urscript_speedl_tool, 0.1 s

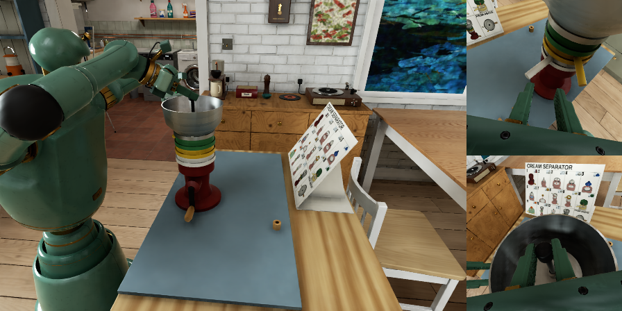R -120 212 806, 75 53 40, 48 -1 -88, 22. L -169 344 972, 43 61 -67, -84 1 -54, 30. Base. Camera 593, 0 45 89, 100 -1 0

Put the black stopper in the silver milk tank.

speedl(in_tool([-0.005, 0.001, 0.001, 0.00, 0.00, 0.00]), a=5) # right
rq_move(148) # right
speedl(in_tool([0.000, 0.000, 0.000, 0.00, 0.00, 0.00]), a=5) # left
rq_move(185) # left
set_base([0.000, 0.000, 0.00])
